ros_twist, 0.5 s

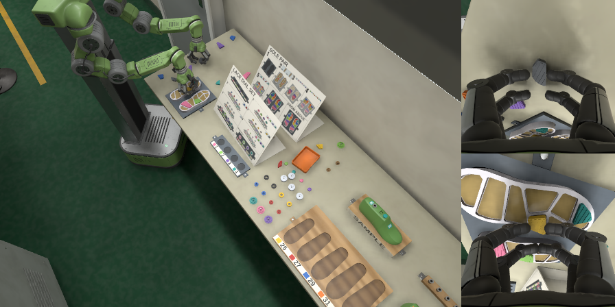R 438 -93 33, 17 -10 -98, 49 87 0, 19, tips 18 -18 132, 18 17 130, -18 6 131, -18 -6 131. L 432 144 7, -1 -20 -98, 100 -5 0, 23, tips 18 19 131, 18 -20 130, -18 -19 130, -18 19 130. Base. Camera 996 -1274 1593, -15 46 -88, 98 17 -8

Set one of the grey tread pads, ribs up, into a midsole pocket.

right_twist: {linear: {x: 0.001, y: 0.001, z: 0.011}, angular: {x: 0.01, y: -0.01, z: 0.00}}
right_gripper: {position: 0.032}
right_thumb: {thumb_x: 0.000, thumb_y: -0.016, thumb_z: 0.001}
right_index: {index_x: 0.000, index_y: 0.020, index_z: 0.004}
right_middle: {middle_x: 0.000, middle_y: 0.031, middle_z: 0.003}
right_ring: {ring_x: 0.000, ring_y: -0.031, ring_z: 0.003}
left_twist: {linear: {x: 0.000, y: 0.002, z: 0.001}, angular: {x: 0.00, y: 0.00, z: 0.00}}
left_gripper: {position: 0.017}
left_thumb: {thumb_x: 0.000, thumb_y: 0.002, thumb_z: 0.000}
left_index: {index_x: 0.000, index_y: 0.002, index_z: 0.002}
left_middle: {middle_x: 0.000, middle_y: 0.014, middle_z: 0.000}
left_ring: {ring_x: 0.000, ring_y: -0.012, ring_z: 0.000}
cmd_vel: {linear: {x: 0.000, y: 0.000}, angular: {z: 0.000}}
